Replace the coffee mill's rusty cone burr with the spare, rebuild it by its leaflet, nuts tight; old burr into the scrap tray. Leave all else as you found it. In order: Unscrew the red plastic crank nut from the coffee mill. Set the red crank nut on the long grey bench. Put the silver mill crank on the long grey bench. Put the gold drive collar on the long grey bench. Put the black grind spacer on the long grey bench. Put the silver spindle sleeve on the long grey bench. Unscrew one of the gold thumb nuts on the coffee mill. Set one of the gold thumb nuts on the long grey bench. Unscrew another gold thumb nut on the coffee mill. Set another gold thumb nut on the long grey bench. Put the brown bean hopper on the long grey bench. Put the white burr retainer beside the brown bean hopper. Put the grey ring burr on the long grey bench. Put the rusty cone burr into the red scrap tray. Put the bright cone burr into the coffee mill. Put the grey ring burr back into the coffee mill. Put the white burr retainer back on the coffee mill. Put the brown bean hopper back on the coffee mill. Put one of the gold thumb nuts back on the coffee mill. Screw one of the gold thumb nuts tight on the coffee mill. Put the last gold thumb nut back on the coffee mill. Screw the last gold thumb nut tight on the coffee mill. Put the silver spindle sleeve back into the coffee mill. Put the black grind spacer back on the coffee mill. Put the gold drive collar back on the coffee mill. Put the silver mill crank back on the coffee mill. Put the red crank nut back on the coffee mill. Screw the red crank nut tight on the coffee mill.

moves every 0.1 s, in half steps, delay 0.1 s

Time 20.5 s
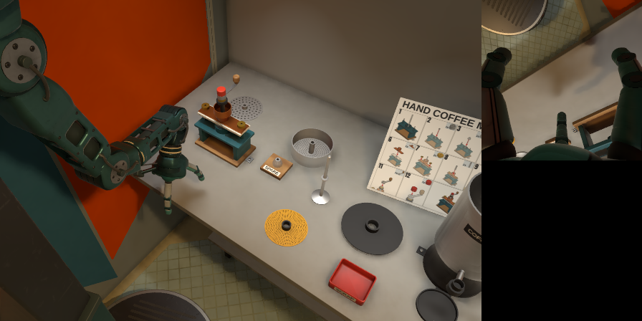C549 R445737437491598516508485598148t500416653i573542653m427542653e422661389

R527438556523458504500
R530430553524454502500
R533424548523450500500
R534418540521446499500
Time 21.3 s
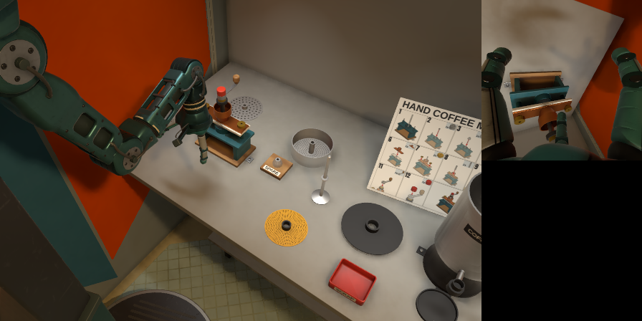C549 R459703455472591531441459569148t500416653i573542653m427542653e430657396

R542414493506444483500
R543418484504446482500
R543422478499450479500
R543426473496454478500
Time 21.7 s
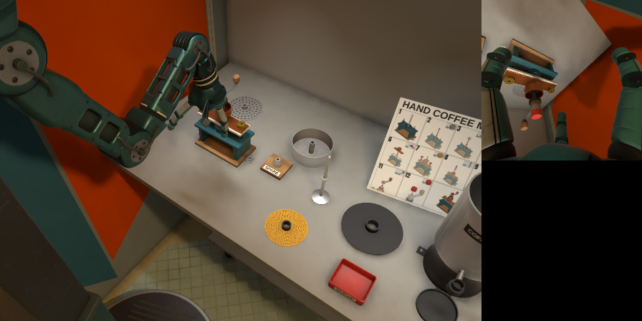C549 R469685453474594523413467536148t500416653i573542653m427542653e434655399

R542430469493458477500
R539436466492462478500
R537442467490466480500
R533448468489470481500
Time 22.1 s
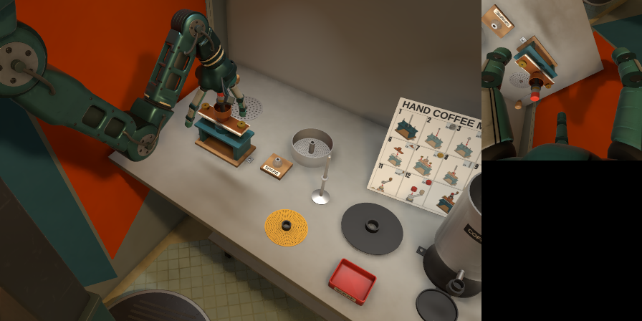C549 R478670446485598512402484509148t500416653i573542653m427542653e438652402

R529454470489476483500
R524460474490480485500
R519468478491484488500
R513476484495488491500
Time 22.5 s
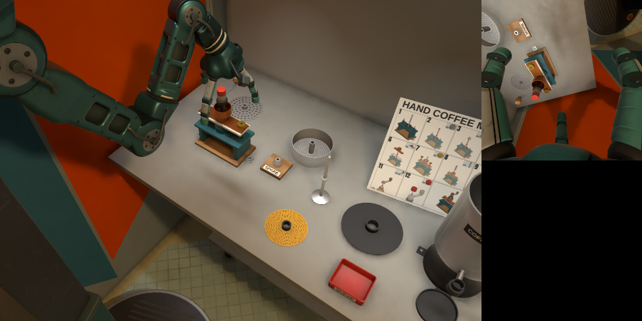C549 R485660440496600503400496492148t500416653i573542653m427542653e441651403

R508484488495494493500
R504492494
hold
R500500500500498500500
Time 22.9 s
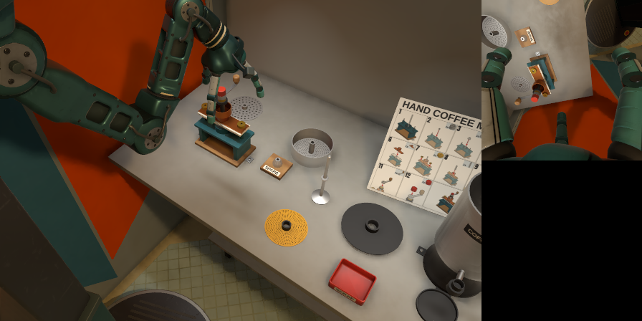C549 R487657438500600500401500488148t500416653i573542653m427542653e442650403

hold
hold
B503500504
B513500516
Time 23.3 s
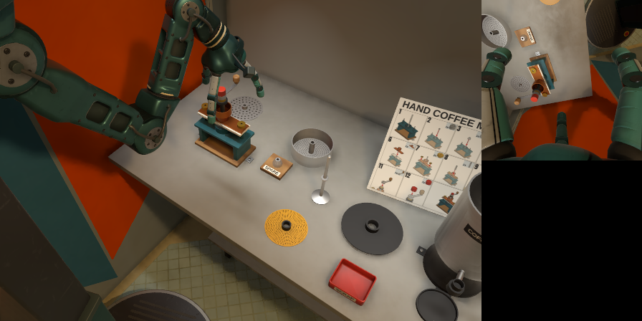C549 R487657438500600500401500487148t500416653i573542653m427542653e441650404

R501502502 B528501534
R500504511 B540502549
B548502558
B550503560
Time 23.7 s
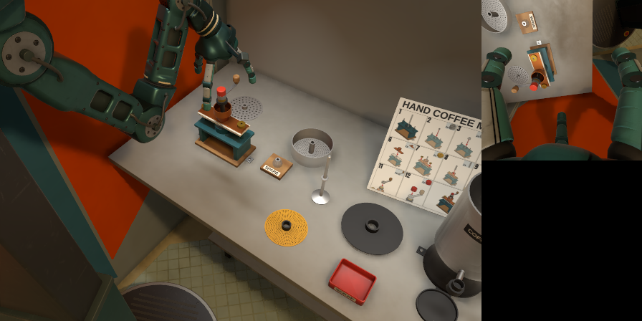C549 R479657458500600500403500476148t500416653i573542653m427542653e438650423

B546502557
B536502543
B523501527
B509500508
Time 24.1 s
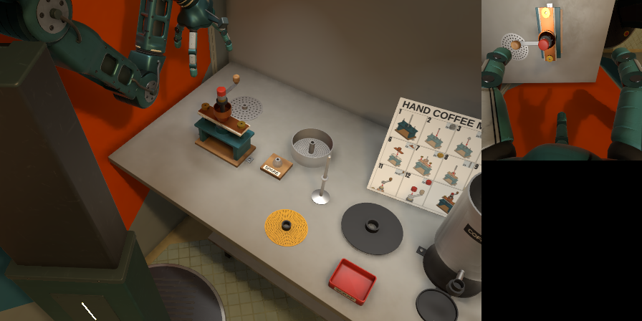C549 R465658489500600499408500461148t500416653i573542653m427542653e431650443

R504496488 B500500491
B498500479
B499500468
R501502504500502500500 B500500457
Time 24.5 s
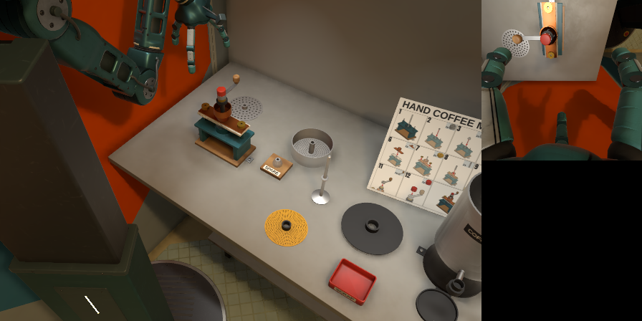C549 R469657485500600500407500464148t500416653i573542653m427542653e434650442

R502502506 B501500447
B500500439
B500500432
B500500427
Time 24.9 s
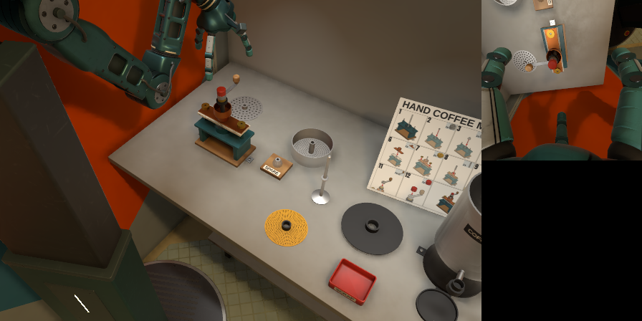C549 R486658475500600500402500481148t500416653i573542653m427542653e445650437

B500500424
R500500500 B500500423
B500500424
B500500428
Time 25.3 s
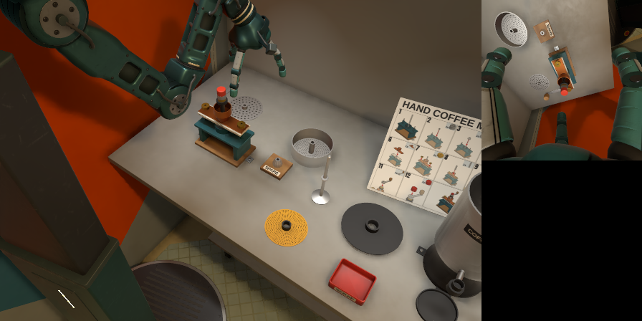C549 R506657454500600500400500504148t500416653i573542653m427542653e457650427

B500500433
B500500440
B500500449
R498500501 B500500460
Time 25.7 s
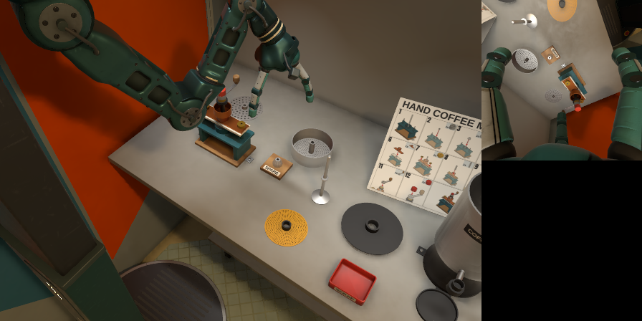C549 R519658434500600500403500524148t500416653i573542653m427542653e465650418

B500500471
R497500503 B500500483
hold
R499500503
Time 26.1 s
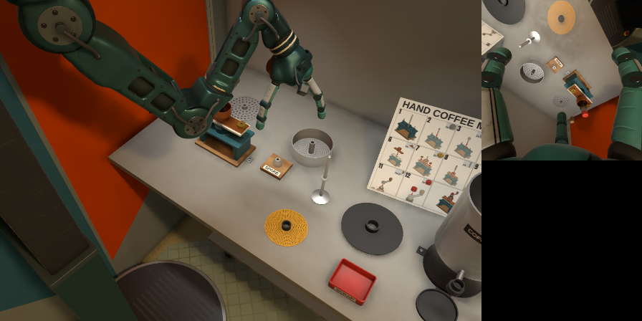C549 R522658426500600500405500531148t500416653i573542653m427542653e467650415

hold
hold
hold
R500502500
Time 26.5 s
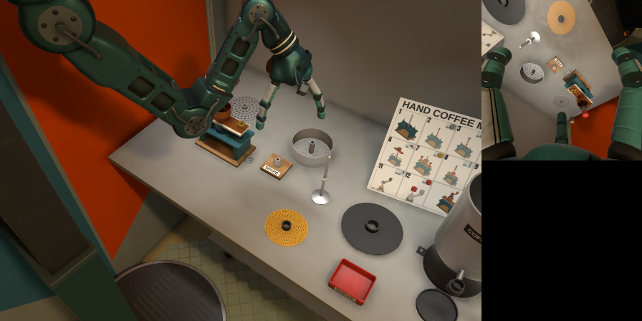C549 R522658427500600500405500531148t500416653i573542653m427542653e466650415

R500514500e500514500
R500530500e500530500
R500540500e500540500
R500542500e500542500
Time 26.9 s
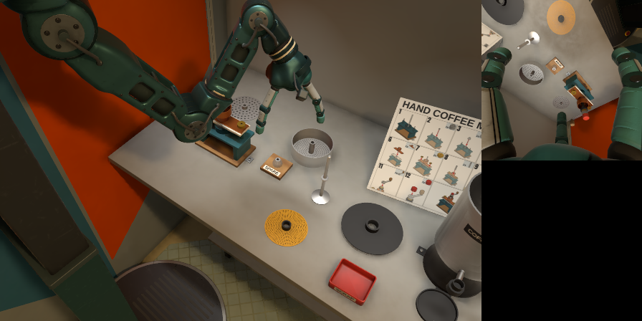C549 R522663427500600500405500531148t500416653i573542653m427542653e466656415

R500536500e503538501
R500520500e503524501
hold
hold
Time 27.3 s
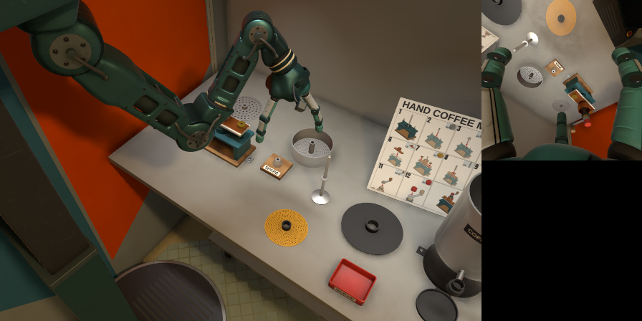C549 R522668427500600500405500531148t500416653i573542653m427542653e467661415

hold
hold
R497504503
R481514529500492500500t500506500i495497500m505497500
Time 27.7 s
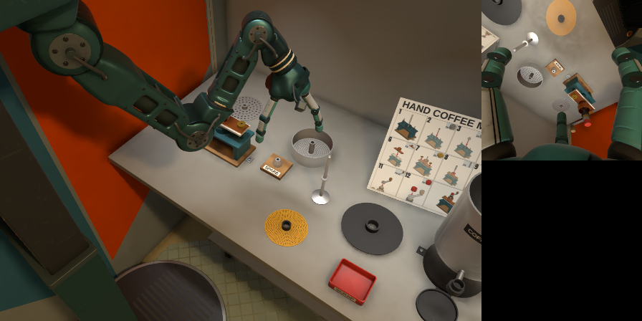C549 R522669427500600500405500531148t500416653i573542653m427542653e466661415

R463524556500484500500t500512500i490494500m510494500
R453530575500480500500t500511500i490494500m510494500
R447534582500480500500t500508500i491495500m509495500
R447536582500480500500t500506500i491495500m509495500
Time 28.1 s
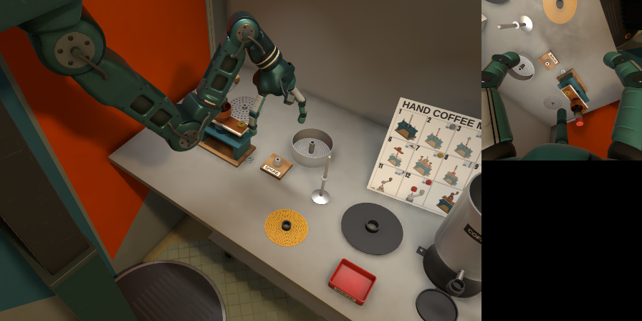C549 R512675442500600499402500518125t500429653i561535653m439535653e457665419

R447536582500478500500t500505500i491495500m509495500
R449536581503478501500t500506500i491495500m509495500
R449534581503480501500t500507500i491495500m509495500
R445532582503478501500t500508500i490494500m510494500
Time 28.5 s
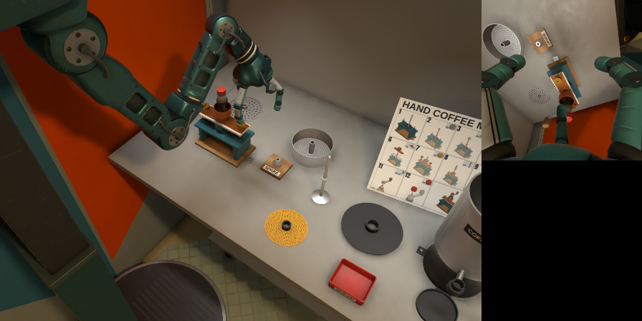C549 R501683459500600499400500502103t500437653i550529653m450529653e448667422

R444526585502480499500t500508500i490494500m510494500
R447520586500494500500t500508500i490494500m510494500
R447512586500510500500t500508500i490494500m510494500
R448506584503522501500t500508500i489494500m511494500
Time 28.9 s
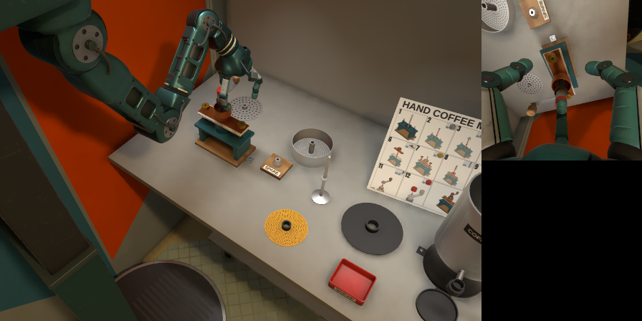C549 R488687478501600499400500497077t500447653i538522653m462522653e443666430

R450504577503528501500t500510500i489494500m511494500
R467510553500532500500t500512500i495497500m505497500
R483518528500534500500t500512500i496498500m504498500
R493528509500526500500t500506499i498499499m502499499
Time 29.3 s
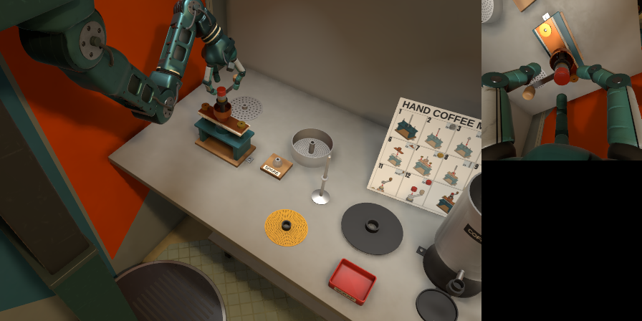C549 R480690490500600500402500520054t500461653i529517653m471517653e441661439

R498532501500516500500t500509497i485492495m515492495
R502522499t500503500i499499500m501499500
R500508500503502501500t500503501
Rt500501501
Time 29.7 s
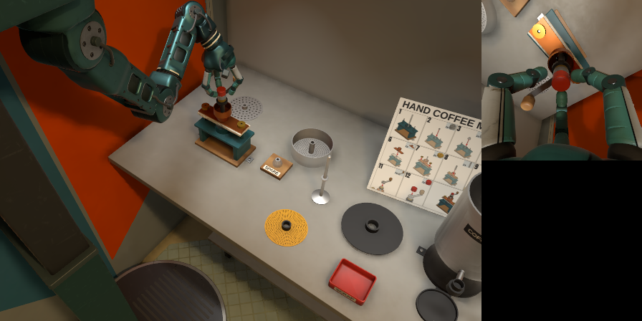C549 R480694490500600500404500528043t500467652i524514652m476514652e441662438

R500500500500500500500
hold
R502498499
R501498497
R503496497
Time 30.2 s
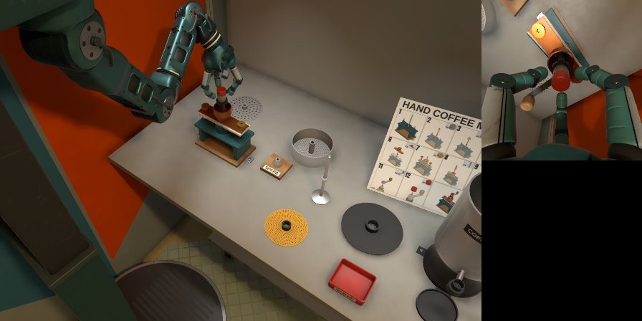C549 R480694490500600500404500528045t500468652i526515653m473515653e441662438

hold
hold
hold
Rt500505500i495497500m505497500
hold
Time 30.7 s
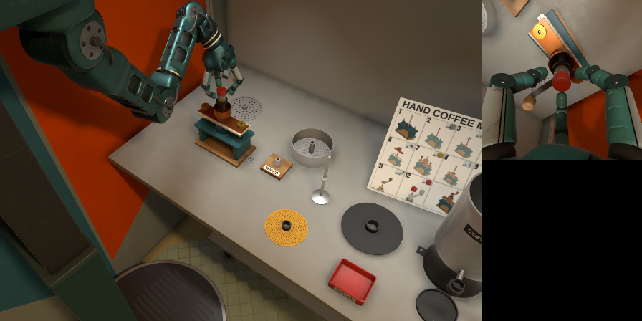C549 R481694490500600500404500528043t500470652i526515653m474515653e441662438

Rt500505500i495497500m505497500
Rt500505500i495497500m505497500
Rt500505500i495497500m505497500
Rt500505500i495497500m505497500
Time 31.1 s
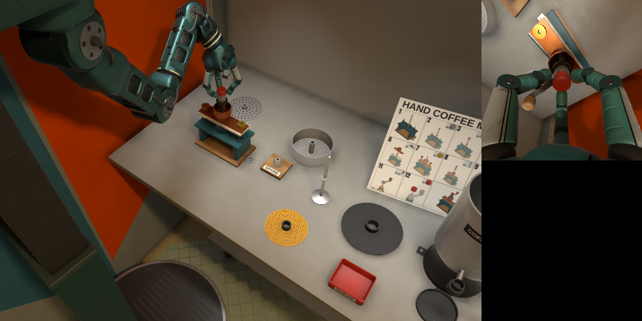C549 R481694490500600500404500528029t500477652i519511653m481511653e441662438

Rt500505500i495497500m505497500
Rt500505500i499500499m501500499
Rt500505497i491495495m509495495
Rt500517491i476486485m524486485
Rt500527483i465480473m535480473
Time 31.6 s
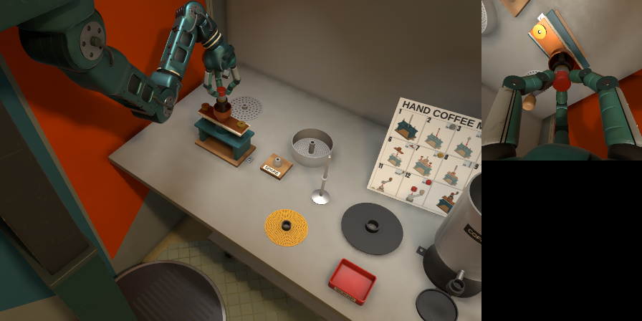C549 R481694490500600500404500528023t500480652i517510652m483510652e441662438

Rt500529482i463479470m537479470
R500498500500490500500
R500498500500470500500
R500498500500456500500
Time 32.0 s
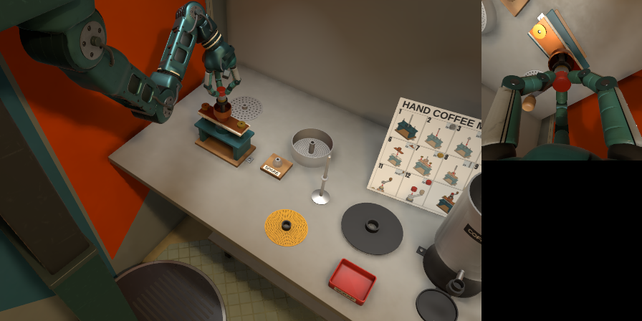C549 R481694490500600500402500522020t500481651i516509652m484509652e441663437

R500496500500452500500
R500498500502452499500
R500498500502452499500
R500496500500452500500
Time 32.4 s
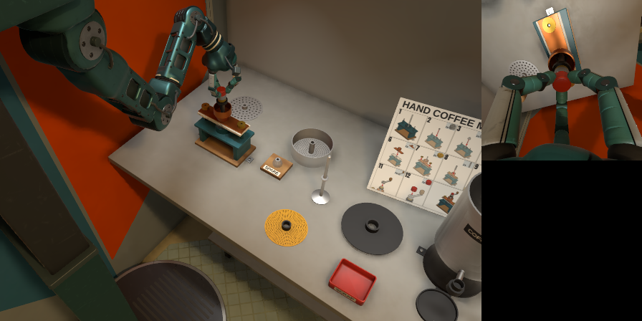C549 R481694490500600500401500486020t500481651i516509652m484509652e440665432

R500498500500452500500
R500498500502452499500
R500498500502454499500
R500498500502464499500
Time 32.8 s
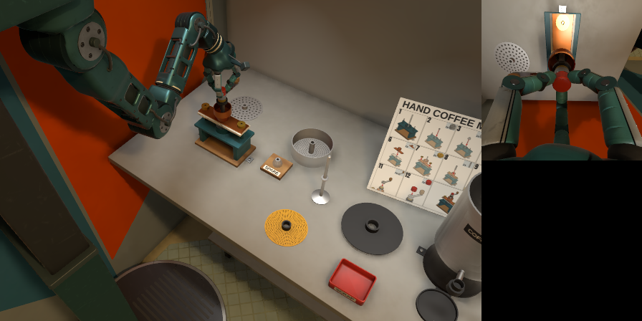C549 R481694490500600500413500451020t500481651i516509652m484509652e440667428

hold
R500498500500496500500
hold
hold
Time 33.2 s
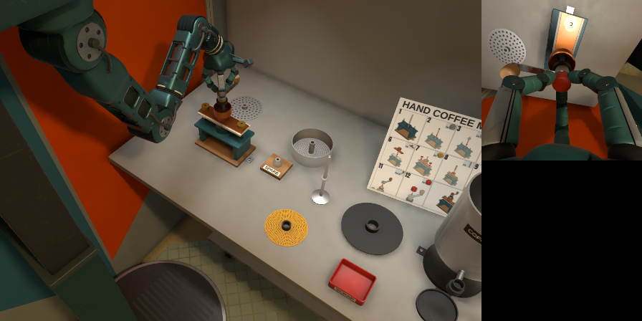C549 R481694490500600500419500441020t500481651i516509652m484509652e440667427

hold
hold
R502496499
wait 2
Rt500515493i479488488m520489488
Rt500499500i499500500m501500500
Ri501500500m499500500
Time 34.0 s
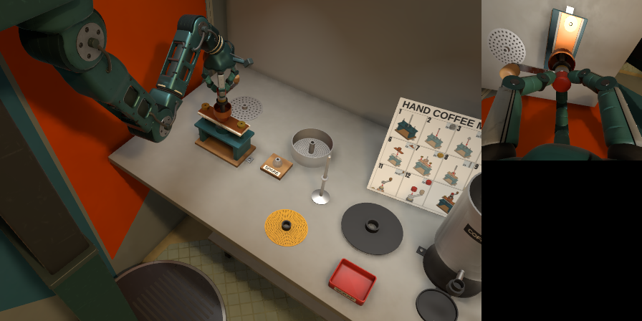C549 R481694490500600500419500441021t500481651i516509652m484509652e440667427

Rt500499500i501501500m499500500
Rt500499499i501500499m499500499
Rt500498499i501501499m499501499
Rt500497500i502501499m498501499
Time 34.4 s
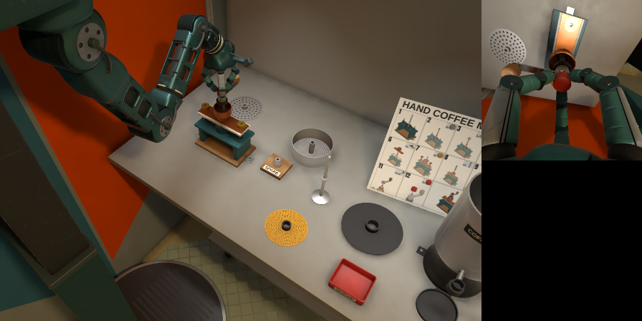C549 R481694490500600500419500441027t500478651i519511652m481511652e440667427

Rt500498500
R499500498500514500500t500500501
R497500499500542500500t500500501i502501500m498501500
R498500501500560500500t500499501i502501501
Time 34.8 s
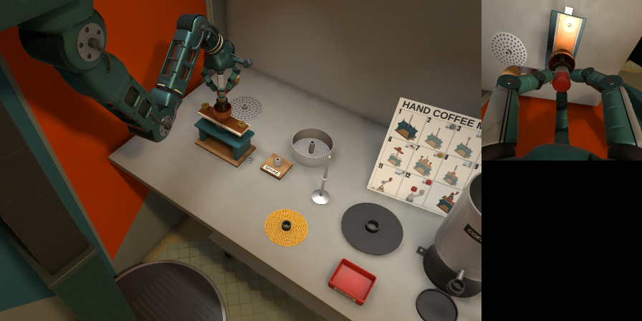C549 R481694490500600500412500453031t500477652i521512652m479512652e440667429

R501500502500566500500
R497500514500552500500t500498500
R491498538500524500500
R496498534498506501500
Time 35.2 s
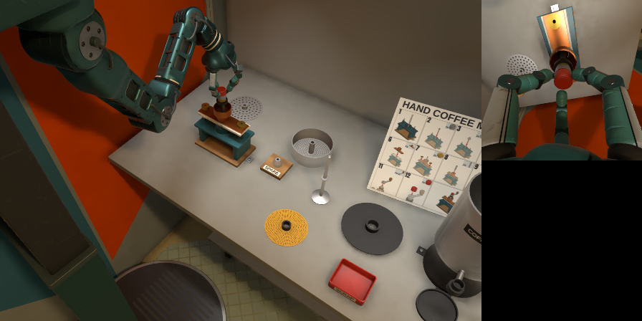C549 R480694493500600500401500488037t500475652i525515654m478513652e440664435

R511498507
R528498489i494496498
R541500489i492495497
R542500486i490494496
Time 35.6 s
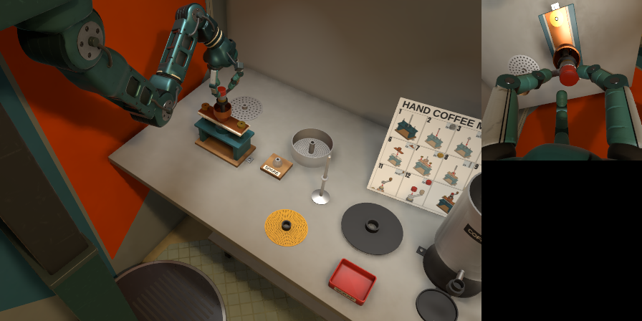C549 R483694493500600500401500489040t500475652i529517654m478513652e442663436

R528498472i489493496
R503500467i491495497
R476500477i500500501
R462500478i503502501m501499500
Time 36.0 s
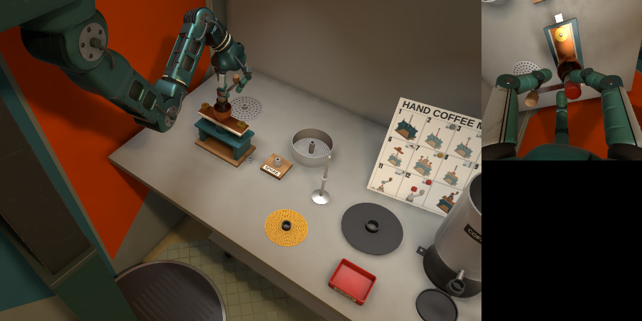C549 R486693489500600501401500489035t500474652i519511651m474515653e442665432

R461502465i504502501
R467502468m507496499
R466500489m509495498
R476500515m507496498
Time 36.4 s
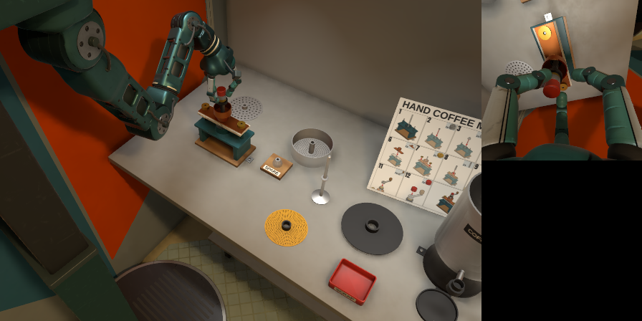C549 R478693484500600500401500488035t500474652i522513652m477513653e438667428

R494502534m501499499
R499500543m499501500
R486500548t500502500
R488500543t500506499
